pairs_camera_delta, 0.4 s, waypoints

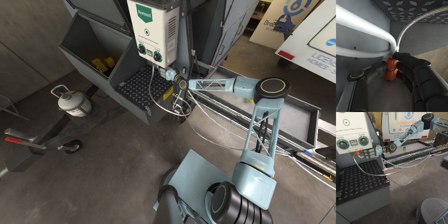R -47 -380 919, -63 -66 40, -77 57 -29, 18, tips 0 -23 174, 30 7 175, 0 19 179, -30 21 178. Base. Camera 1853, 0 -51 -86

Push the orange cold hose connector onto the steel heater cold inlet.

position x=-1 y=-15 z=-18 rotation rx=+5.0 ry=-2.4 rz=+1.4 grip=-15 thumb thumb_x=+0 thumb_y=+33 thumb_z=-17 index index_x=+0 index_y=-16 index_z=-7 middle middle_x=+0 middle_y=-24 middle_z=-11 ring ring_x=+0 ring_y=-19 ring_z=-7 | base forward=+0 left=+0 turn_left=+0.0
